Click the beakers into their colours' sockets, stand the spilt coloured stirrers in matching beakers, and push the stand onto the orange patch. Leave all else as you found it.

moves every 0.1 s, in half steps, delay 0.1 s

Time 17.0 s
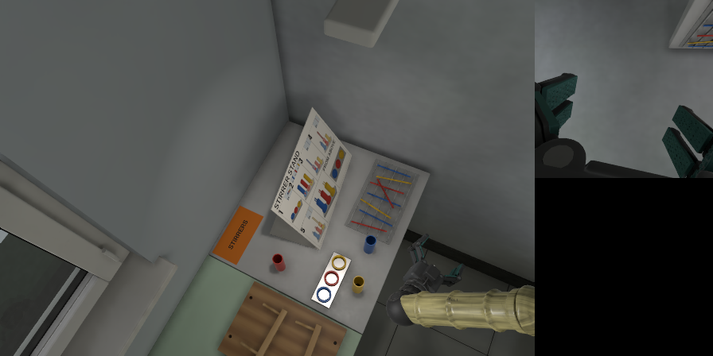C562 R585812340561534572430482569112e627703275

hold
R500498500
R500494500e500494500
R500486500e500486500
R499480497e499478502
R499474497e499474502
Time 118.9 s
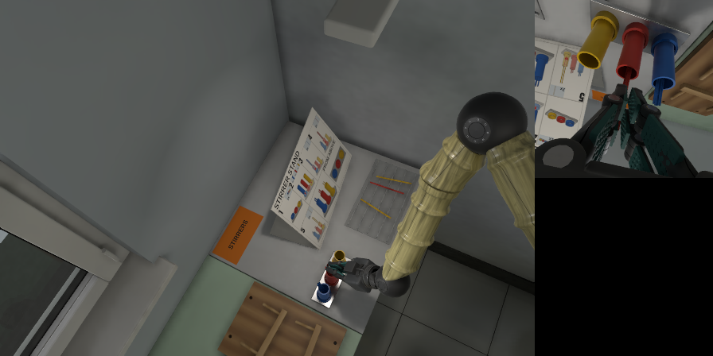C562 R510825333441574532452500412005e581675361

R504540497
R501526498
R501512498
Re493498496
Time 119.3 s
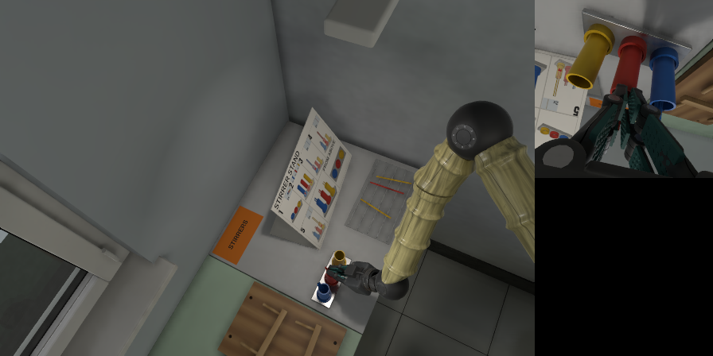C562 R510833333441574532452500412005e579686364

hold
hold
R498498499501500498510
R500498500501500498509
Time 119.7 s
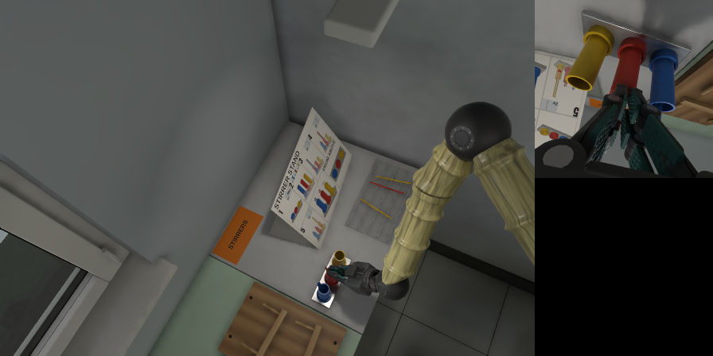C562 R510833333441574532453500412010e578685363

R500500500500500500500
hold
R501498498
R507490495
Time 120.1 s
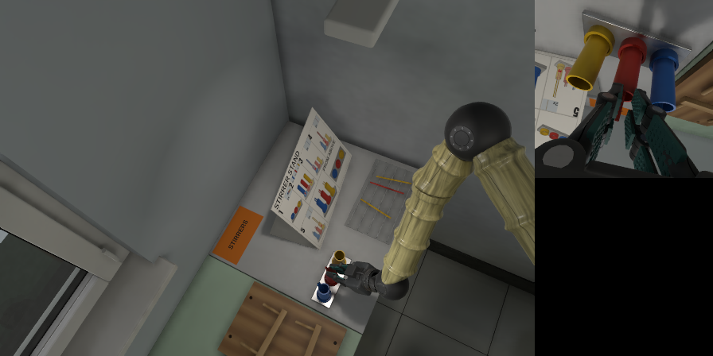C562 R510832333441574532453500412015e578685363

R516478490
R530460482
R541448478502496496500
R541460490508478480500
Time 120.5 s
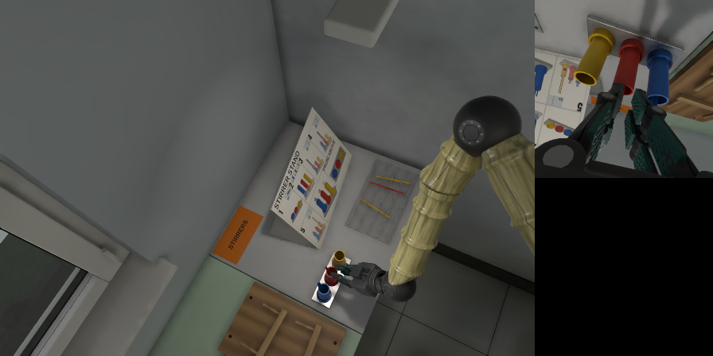C562 R517825330441575532454501411015e583678363

R537480511515460463500e457394432
R538494531521450457500
R541500546523444460500
R549506557526440464500
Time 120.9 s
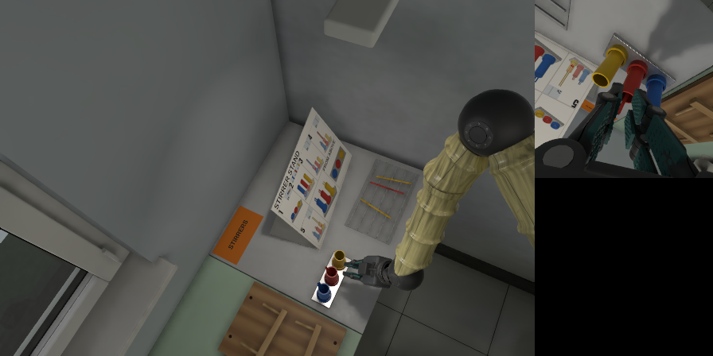C562 R525823335453585524490522403015e575659350

R554510565526438468500e467462456
R552512568526436473500e477476470
R551512567525436475500e488488485
R553514571526434475500
